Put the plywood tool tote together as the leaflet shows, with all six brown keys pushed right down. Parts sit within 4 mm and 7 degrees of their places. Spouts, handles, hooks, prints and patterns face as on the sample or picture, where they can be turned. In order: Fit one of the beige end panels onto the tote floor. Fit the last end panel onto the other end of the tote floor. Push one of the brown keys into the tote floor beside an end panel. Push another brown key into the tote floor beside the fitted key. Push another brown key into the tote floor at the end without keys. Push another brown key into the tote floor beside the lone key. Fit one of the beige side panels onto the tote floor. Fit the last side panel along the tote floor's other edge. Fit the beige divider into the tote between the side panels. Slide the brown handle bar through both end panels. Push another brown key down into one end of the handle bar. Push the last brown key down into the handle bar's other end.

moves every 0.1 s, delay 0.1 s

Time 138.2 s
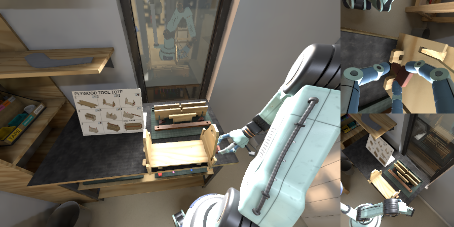C546 R570650328441580486419443513032t500477646i522512647m478512647e575526303

R488501495506492500500i485497494
R485500497503496500500m516498494
R490500498
Rm516497494
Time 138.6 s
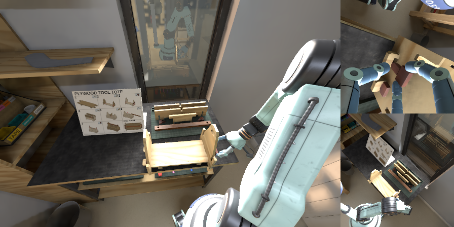C546 R564651326443581486418442500032t500477646i522511647m479512647e572525302

hold
Ri484498494
hold
R499500500
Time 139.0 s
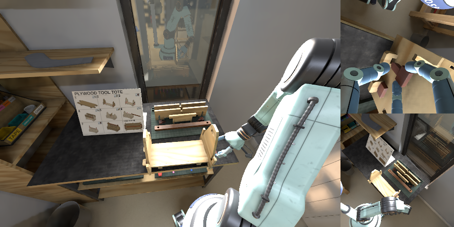C546 R564651326443581486418442500032t500477646i521512647m479512647e572525302

R496504500501500502500m517498494
R493508500501501503500
R495510500501501503500i483498494
R497509500
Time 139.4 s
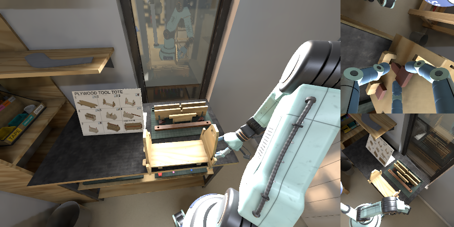C546 R562653326440579487420439500032t500477646i521512647m479512647e573527304

R499508500
R500507500m518497494
hold
hold
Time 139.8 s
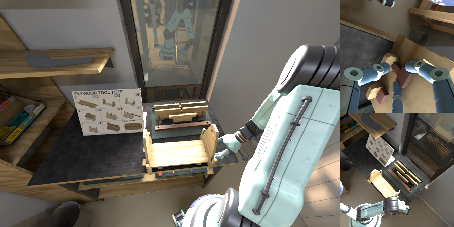C546 R562656326440579488421439499032t500477646i521512647m479513647e574528306

Ri482498493m518496493
hold
Ri482497493
hold
Rt500492500i489501494m511500494
Ri490502494m510500494
Ri491502495m509500495
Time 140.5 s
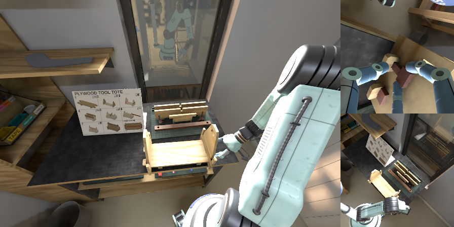C546 R562656326440579488421439499037t500471646i522514645m478514645e574528306

Ri492501496m508500496
Ri493501498m508500497
R500499500i494501498m507501497
R501496500i495501499m506501498
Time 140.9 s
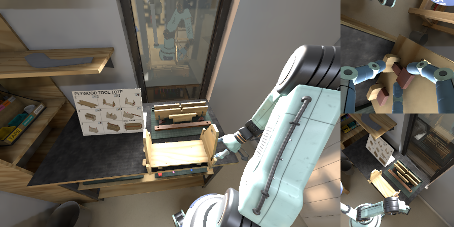C546 R562656326440579488421439499040t500469646i522515644m478514645e574528306

R505490500m505501499
R507487500i496501500m504501500
R507487500i497501500
R505490500i499500500m502500500
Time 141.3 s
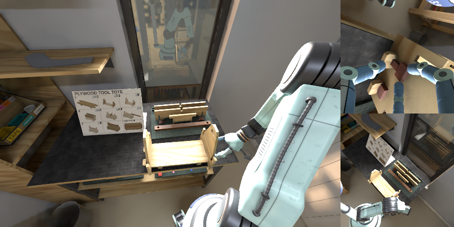C546 R564651326440579488420439499038t500469646i519516645m481516645e574526303

R503495500i506500501m495500501
R501499500i507499502m493500502
Rm493500502
Ri503500501
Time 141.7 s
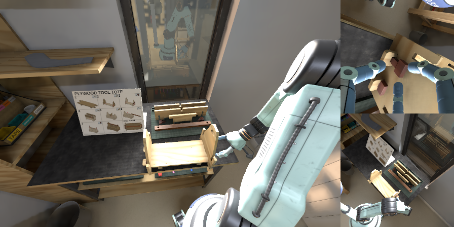C546 R565650326440579488421439499044t500469646i525515646m475515646e573525302

R499499500501500499500t500504500i497497500m503497500
R497496500502500498500
R496494499503500497500t500504500i496498500m504497500
R495493499504500497500t500504500i496498500m504498500
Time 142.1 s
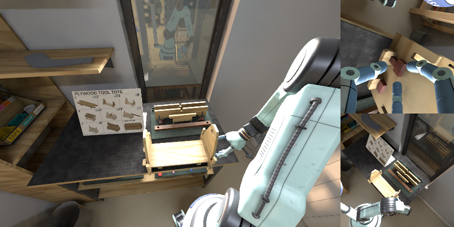C546 R564648326442581490419442497036t500474646i522513646m478512646e571523300

R495495499504500498500t500504500i496498500m504498500
R496498500t500504500i496498500m504498500
R496500500t500504500i496498500m504498500
R496501500t500504500i496498500m504498500
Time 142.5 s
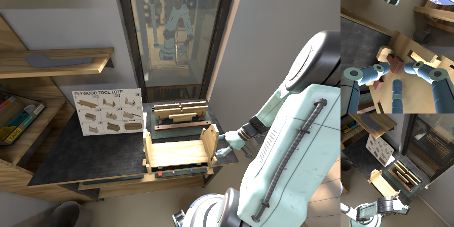C546 R562648326444582493418443496025t500479646i518510646m482510647e569521298

R496502500t500504500i496498500m504498500
R498501500t500504500i496497500m504498500
Rt500504500i496497500m504497500
Rt500504500i496497500m504497500
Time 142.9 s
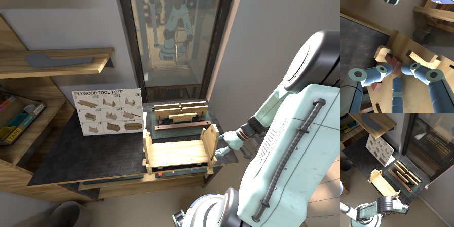C546 R561648326443582493418443496016t500483646i514508647m486508647e568521298

Rt500504500i496498500m504497500
Rt500504500i496498500m505498500
Rt500504500i495498500m505498500
R499505500t500504500i495497500m505497500
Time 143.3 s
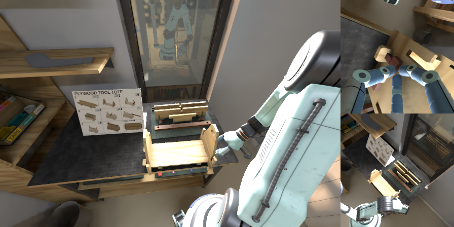C546 R561648326444582493418443496004t500489646i508505647m492505647e568521298

R497512499t500504501i495497500m505497500
R497516500t500504500
R498519499500500499500t500505500i496497499
R499520500t500506497i490493494m508491494
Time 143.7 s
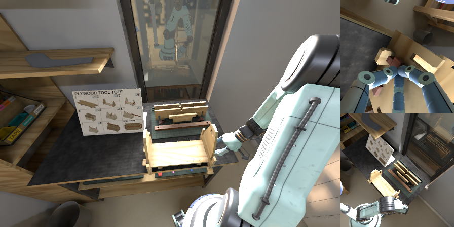C546 R560653326443582493418443496001t500493647i507506649m494508648e570524302

R499519500t500515491i478485484m520484484
R499515500t500515491i478486484m521485484
R499518500t500506497i487489492m512489492
R498516500t500499500i495492497m505491497
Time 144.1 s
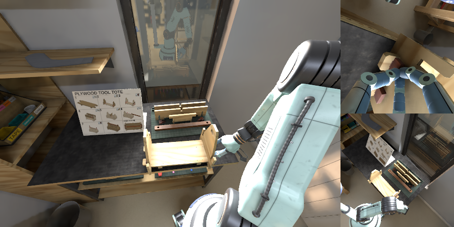C546 R561656326443582493418442496000t500498644i506510647m495510647e572526305

R497510500m504489497
R495506500
R496503500t500507496i487484490m512484490
R497503500t500516490i477479480m522479480
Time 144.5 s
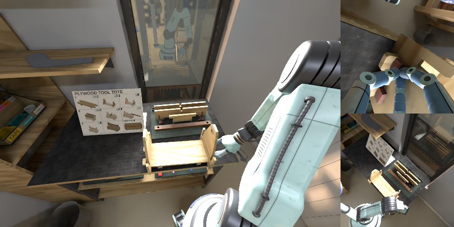C546 R560656326443582493418443496000t500496645i506508647m495508647e572526304

R499504500t500510494i485485487m515484487
Rt500503499i493490495m506490495
Rt500499500i498493497m502492497
R500504500i497493497m503493497
R502498501t500498500i499494498m500494498
R506490501t500489501i508500500m492500500
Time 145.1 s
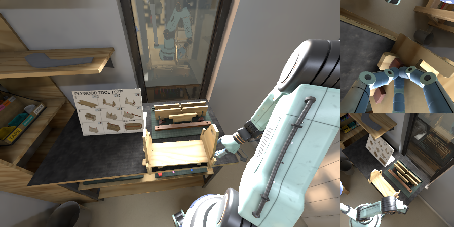C546 R560655326443582493418443496000t500495645i507506647m494507646e571525303

R512482504500498499500t500482501i515507500m484506500
R518478508500496498500t500483501i516509501m484508501
R516479518501492496500i511507500
R512479530502487493500i505503500m495503500
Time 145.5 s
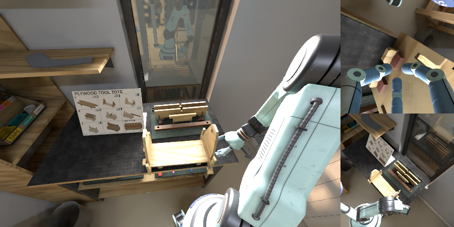C546 R566648329446584491417445492031t500476647i521511647m480511647e569522299

R505481538502484492500i501501500
R499482543502483492500
R494484543502483492500i499500500m501501500
R489486543503483492500
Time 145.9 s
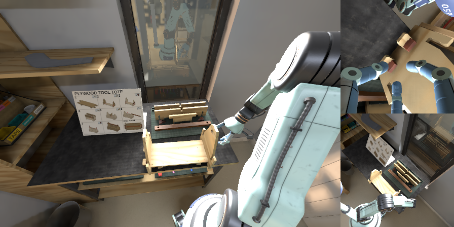C546 R568640345459590482415456470037t500474647i523513647m477513646e563523303

R483489540503483493500
R479490538503483493500
R476492535503483493500
R474495532503483493500
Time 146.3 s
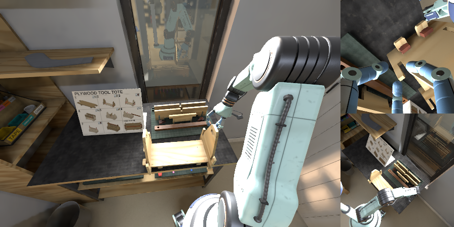C546 R561634362476594477422467447036t500474647i523513647m478513646e555526309

R472496530503483493500
R471497530503483493500
R471497530502483492500
R471498529502484492500
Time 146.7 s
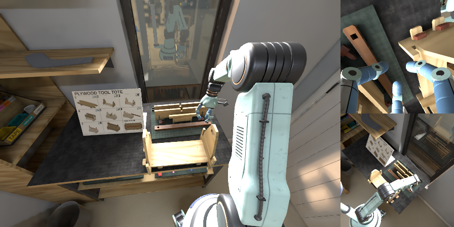C546 R549633375492597476435477428036t500474647i523513647m478513646e547531316

R469498530503483492500
R468499529503483492500
R469499528503484492500
R469499528503484492500
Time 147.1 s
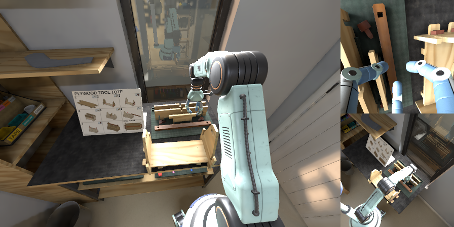C546 R536632388511597479453487413036t500474647i523513647m478513646e536538322

R470499527503483492500
R469500528503483492500
R469501527503484491500
R470501526503484491500
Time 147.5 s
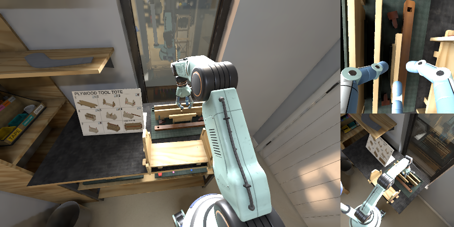C546 R523631400527596488475495403036t500474647i523513647m478513646e526549328

R472503525503483490500
R476506523502484490500
R481510521502485490500
R486513519501486491500
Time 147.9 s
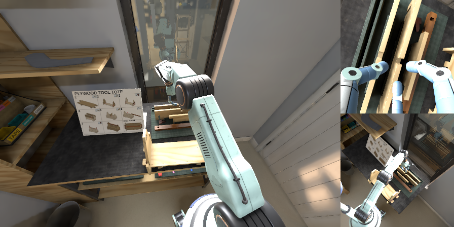C546 R513633411542591499498499400036t500474647i523513647m478513646e516562332

R494516514501489493500
R502517508501494496500
R504512503
hold
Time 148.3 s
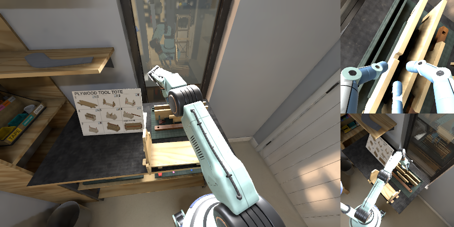C546 R511639416550587506511500401036t500474647i523513647m478513646e513569334

hold
R505510500
R511520501
R513525501500499500500
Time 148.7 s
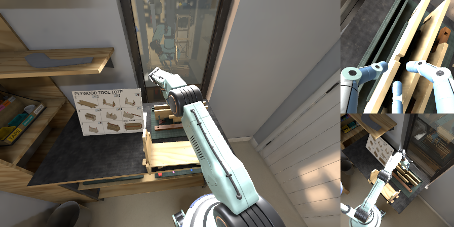C546 R513644417550587506511500401036t500474647i523513647m478513646e514570335

R513523501
R511519501
R508514501
R504508500
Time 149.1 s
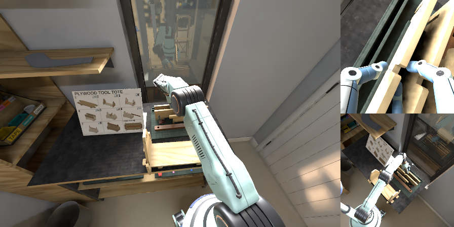C546 R518652417550587506512500401036t500474647i523513647m478513646e516571336

R501503500500500501500
R500500500
hold
R500500500t500507500i494497500m505497500
